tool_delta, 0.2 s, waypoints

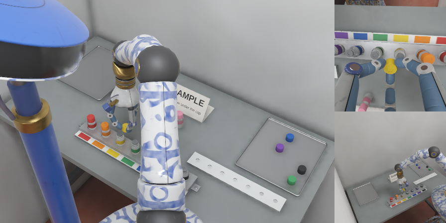R -134 1029 926, -4 97 -22, -47 17 87, 19, tips 0 -17 146, 16 9 146, -15 9 146. Base. Camera 1134, 0 72 69, 100 0 0

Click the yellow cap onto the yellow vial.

R520514513499501502485t500512494i485491491m515491492 B500500500
